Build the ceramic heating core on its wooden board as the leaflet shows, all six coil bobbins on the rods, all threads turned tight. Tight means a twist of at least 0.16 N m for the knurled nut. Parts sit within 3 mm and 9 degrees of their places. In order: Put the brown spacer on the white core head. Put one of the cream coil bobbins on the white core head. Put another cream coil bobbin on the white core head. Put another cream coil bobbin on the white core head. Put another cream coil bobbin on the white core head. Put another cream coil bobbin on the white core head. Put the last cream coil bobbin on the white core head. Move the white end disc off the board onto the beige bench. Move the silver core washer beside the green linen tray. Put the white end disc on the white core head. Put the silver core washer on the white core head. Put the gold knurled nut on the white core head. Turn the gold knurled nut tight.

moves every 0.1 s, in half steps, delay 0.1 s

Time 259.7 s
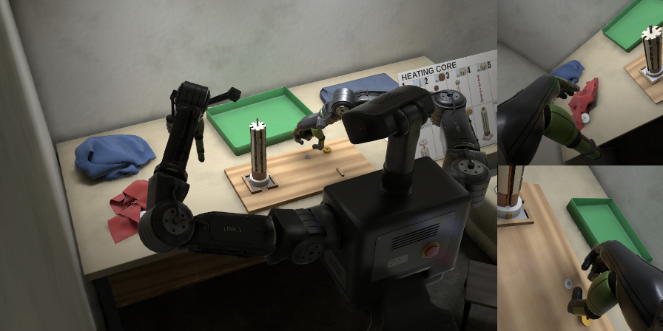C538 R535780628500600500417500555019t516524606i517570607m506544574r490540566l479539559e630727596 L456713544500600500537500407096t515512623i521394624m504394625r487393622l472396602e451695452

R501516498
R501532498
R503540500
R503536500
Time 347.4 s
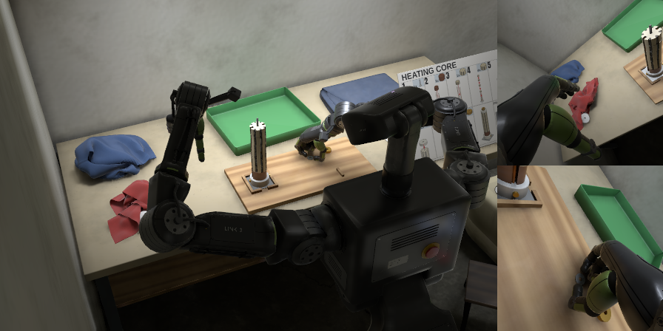C538 R537791627500600500417500555009t517529607i518564608m507543574r490540566l479539560e631733596 L456713544500600500537500407096t515512623i521394624m504394625r487393622l472396602e451695452

Rt500496500i501495500
Ri500495500
Ri500495500
Ri500495500
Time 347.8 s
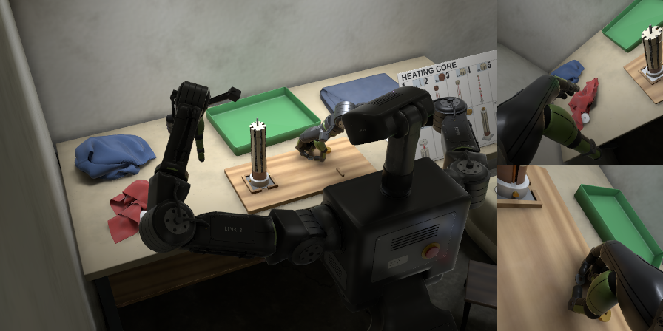C538 R537791627500600500417500555010t517526607i519557608m507543574r490540566l479539560e631733596 L456713544500600500537500407096t515512623i521394624m504394625r487393622l472396602e451695452

Ri501495500
Rt500502499i500499499
Rt500505499i500497498m500500498r500500498l500500498
Rt500505500i500498500m499500500r500500501l500501500
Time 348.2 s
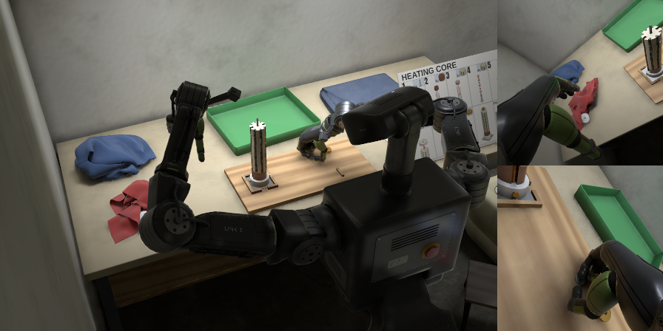C538 R537791627500600500417500555007t517526606i519553608m507543574r490540566l479539560e631733596 L456713544500600500537500407096t515512623i521394624m504394625r487393622l472396602e451695452

Rt500505500l500500501
Rt500505500m500500501l500500501
Rt500505500
Rt500505500
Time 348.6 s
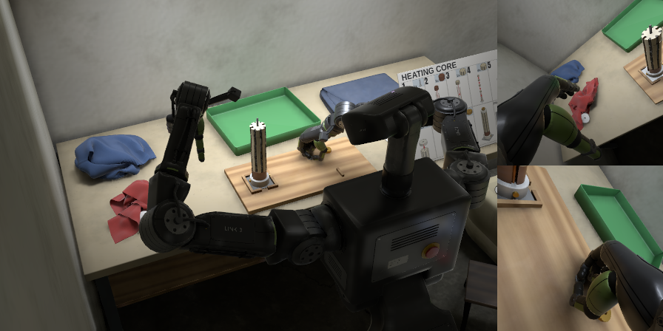C538 R537791627500600500417500555000t517532606i519552608m506543574r490540566l479539560e631733596 L456713544500600500537500407096t515512623i521394624m504394625r487393622l472396602e451695452

Rt500505500
Rt500505500
Rt500505500
Rt500505500
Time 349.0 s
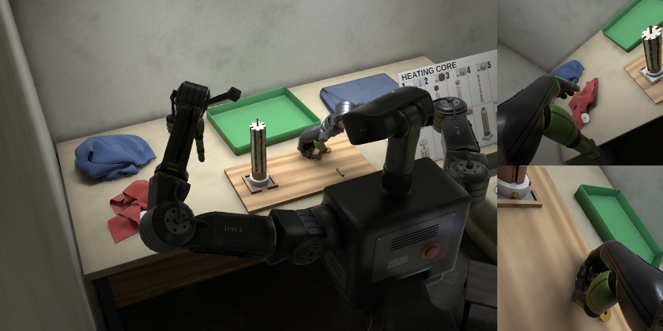C538 R537791627500600500417500555000t517538607i519551608m507543574r490540566l479539560e631733596 L456713544500600500537500407096t515512623i521394624m504394625r487393622l472396602e451695452

Rt500501499i500498499r500500499
R501490498t500498499i500500499
R501478498t500492500i499507500
R503468500t500487501i498515500
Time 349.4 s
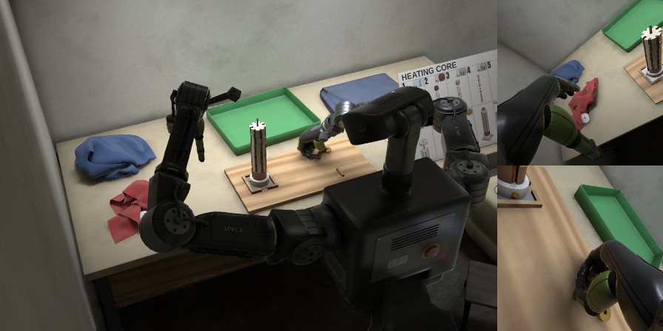C538 R537791627500600500417500555000t517539607i519552608m507543574r490540566l479539560e631733596 L456713544500600500537500407096t515512623i521394624m504394625r487393622l472396602e451695452

R504462498t500487500i498517499e503476500
R504460498t500490500i499512499
R503464500t500495499
R501476498
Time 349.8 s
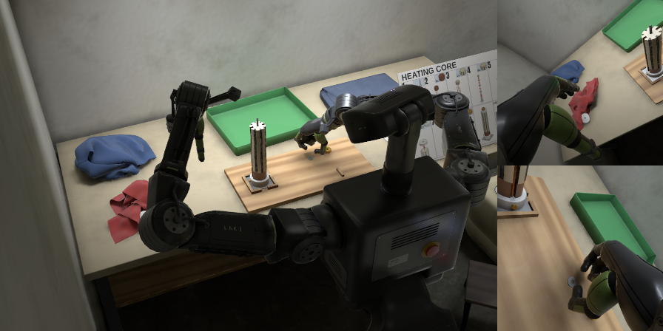C538 R538783627500600500417500555016t517525607i517569607m507543574r490540566l479539560e632728596 L456713544500600500537500407096t515512623i521394624m504394625r487393622l472396602e451695452

R501486498
hold
hold
R503516500
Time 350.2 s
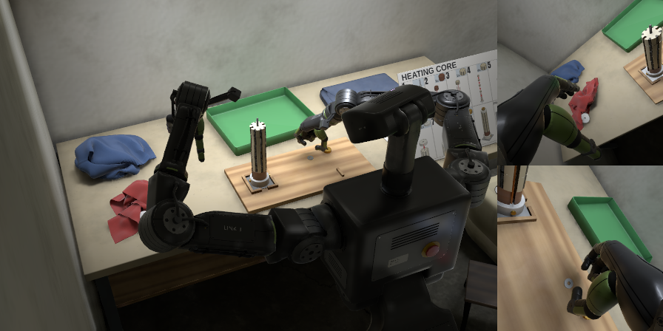C538 R537780627500600500417500555018t517524606i517570607m507543574r490540566l479539560e632727596 L456713544500600500537500407096t515512623i521394624m504394625r487393622l472396602e451695452

R503532500
R501542498
R501538498
R503530500
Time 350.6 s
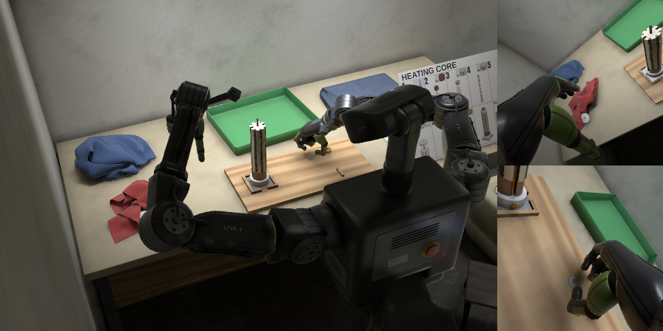C538 R537788627500600500417500555018t517524606i517570607m507543574r490540566l479539560e632732596 L456713544500600500537500407096t515512623i521394624m504394625r487393622l472396602e451695452

R503518500
hold
R501500498
hold
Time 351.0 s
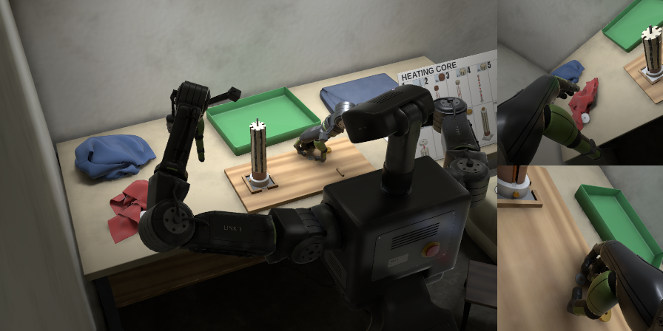C538 R537791627500600500417500555018t517524606i517570607m507543574r490540566l479539560e631733596 L456713544500600500537500407096t515512623i521394624m504394625r487393622l472396602e451695452

hold
Rt500505500i500495500
hold
hold
Ri500495500
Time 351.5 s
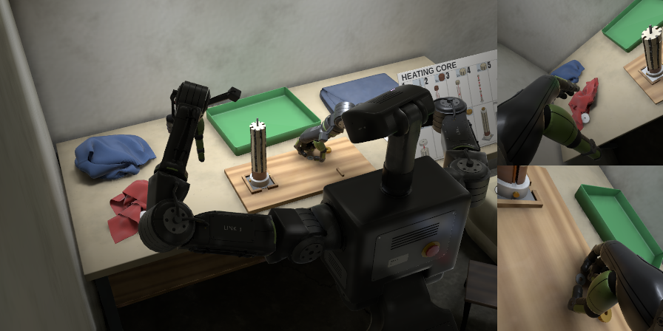C538 R537791627500600500417500555012t517528606i517566607m507543574r490540566l479539560e631733596 L456713544500600500537500407096t515512623i521394624m504394625r487393622l472396602e451695452

Rt500501500
Rt500501500i500495500
Rt500503500i500495500
Rt500504500i500495500
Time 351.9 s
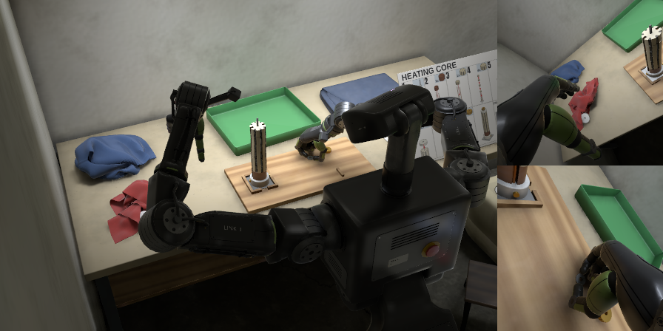C538 R537791627500600500417500555007t517530606i518561608m507543574r490540566l479539560e631733596 L456713544500600500537500407096t515512623i521394624m504394625r487393622l472396602e451695452

Ri501495500
Rt501504500i501495500
Rt500503500i500495500
Rt500503500i500495500
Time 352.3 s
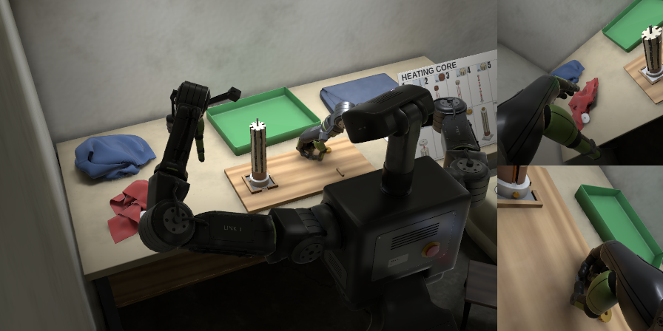C538 R537791627500600500417500555000t518535606i519555608m507543574r490540566l479539560e631733596 L456713544500600500537500407096t515512623i521394624m504394625r487393622l472396602e451695452

Rt500503500
Rt500501499i500498499
Rt501503498i501496498m500500497r500500497l501500497
Rt501503498i501496498
Rm500500497
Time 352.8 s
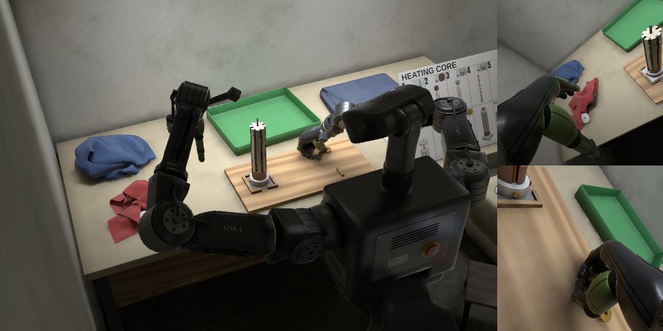C538 R537791627500600500417500555000t518537606i519551607m507543574r490540565l479539559e631733596 L456713544500600500537500407096t515512623i521394624m504394625r487393622l472396602e451695452

Rt500501500i500499499m500500497r500500497l500500498
Rt500502500m500500497l500500498
R503496500i500499500
R503486500t499498501i499504500m499500500r499500500l501500500
R503472500t499491501i498513501m500500502r499500502l500500503
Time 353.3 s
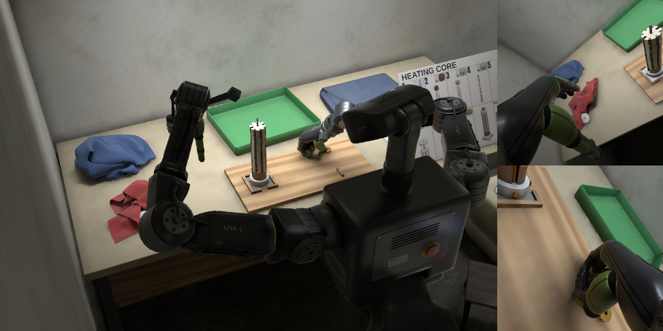C538 R537791627500600500417500555000t518538606i519550607m507543569r491540561l479539555e631733596 L456713544500600500537500407096t515512623i521394624m504394625r487393622l472396602e451695452

R504462498t499487501i498519500m500500505r500499503e502476501
R504460498t500488500m500500505r500500502l500500503
R501464498t500493500i499509500m500500502r500500502
R501470498m500500502r500500502l500500502
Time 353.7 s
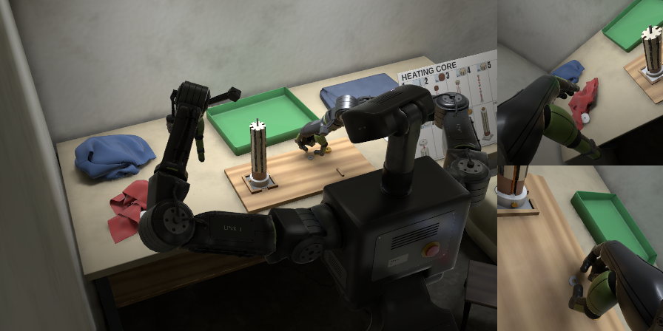C538 R537784627500600500417500555013t517527606i517567607m506543573r490540563l479539558e632729596 L456713543500600500537500407096t515512623i521394624m504394625r487393622l472396602e451695452

R501480498r500500502
hold
hold
R503516500
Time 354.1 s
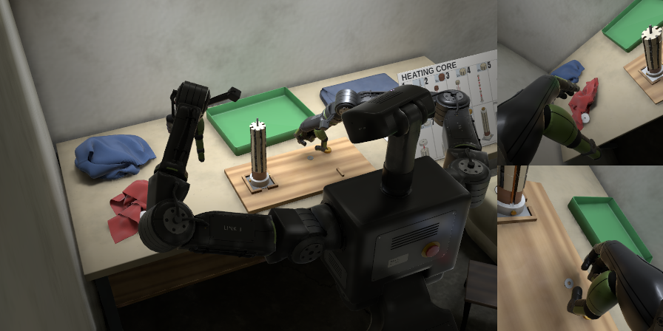C538 R537780627500600500417500555018t517524606i517570608m506543575r490540566l478539560e632727596 L456713544500600500537500407096t515512623i521394624m504394625r487393622l472396602e451695452

R503532500
R503540500
R502536501
R503528500
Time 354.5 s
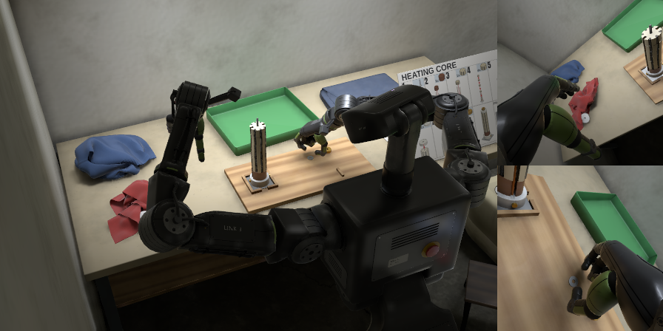C538 R537787627500600500417500555018t517524606i517570608m506543575r490540566l478539560e632732596 L456713544500600500537500407096t515512623i521394624m504394625r487393622l472396602e451695452

R503518500
hold
hold
hold
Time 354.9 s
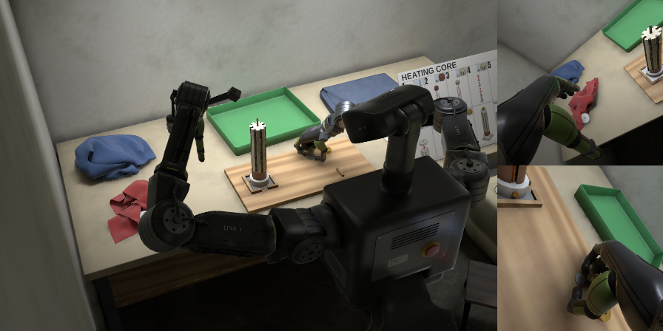C538 R537791627500600500417500555018t517524606i517570608m506543575r490540566l478539560e632733596 L456713544500600500537500407096t515512623i521394624m504394625r487393622l472396602e451695452

R501498498
Rt500505500i500495500
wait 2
Ri500495500
Rt500501500i500495500
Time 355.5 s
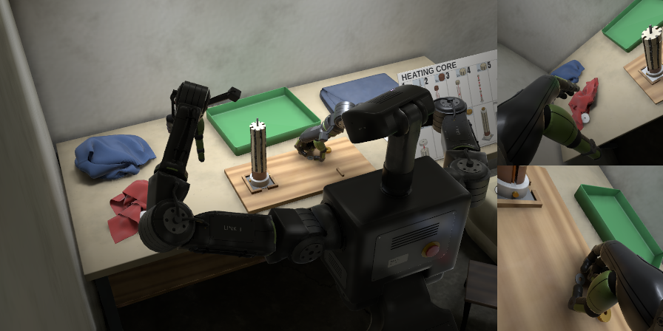C538 R537791627500600500417500555011t517528606i517566608m507543575r490540566l478539560e631733596 L456713544500600500537500407096t515512623i521394624m504394625r487393622l472396602e451695452

Rt500501500
Rt500503500i500495500
Rt500504500i500495500
Ri501495500
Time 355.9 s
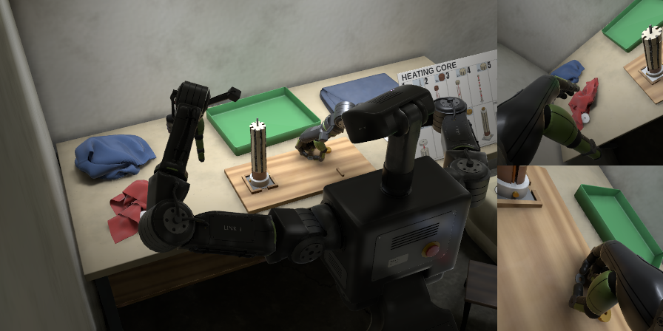C538 R537791627500600500417500555006t517531607i518560608m507543575r490540566l478539560e631733596 L456713544500600500537500407096t515512623i521394624m504394625r487393622l472396602e451695452

Rt501503500i501495500
Rt500503500i500495500
Rt500503500i500495500
Rt500503500
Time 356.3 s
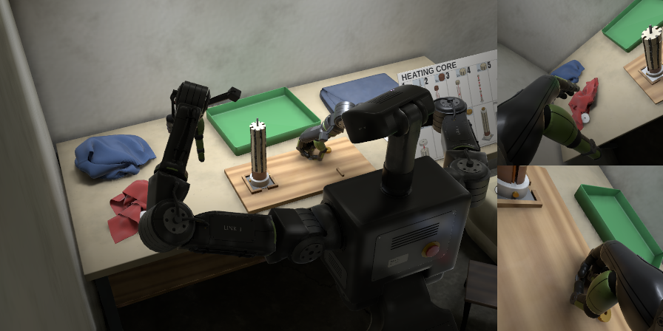C538 R537791627500600500417500555000t518535607i519554608m507543575r490540566l478539560e631733596 L456713544500600500537500407096t515512623i521394624m504394625r487393622l472396602e451695452

Rt500504500
hold
Rt500504500
Rt500505499
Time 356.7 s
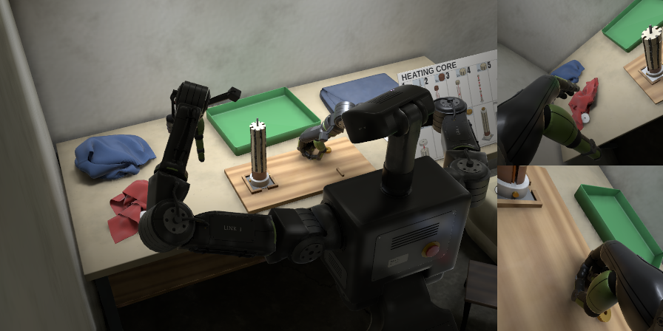C538 R537791627500600500417500555000t517539607i519552608m507543575r490540566l478539560e631733596 L456713544500600500537500407096t515512623i521394624m504394625r487393622l472396602e451695452

Rt500501499i500498499m500500499
Rt501502498i501497498m500500498r500501498l501500498
R503496500r500500498
R503486500t500498499i500502499r500500499
R503472500t499490500i498512500m500500501r500500501l500500501
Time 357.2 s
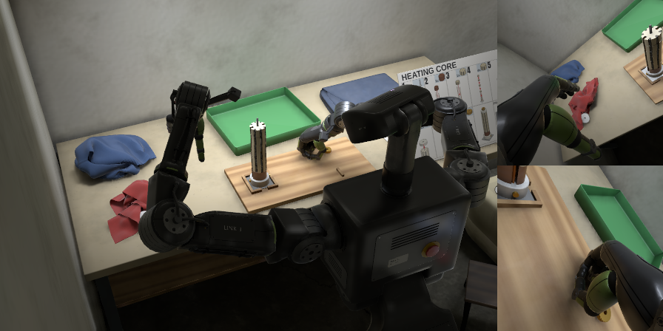C538 R537791627500600500417500555000t518540606i520551608m507543573r490540564l479539558e631733596 L456713544500600500537500407096t515512623i521394624m504394625r487393622l472396602e451695452

R503462500t499486501i498517500r500500502
R501460498t500489500i498516500e502476501
R502464497t500492501
R501470498t500496500
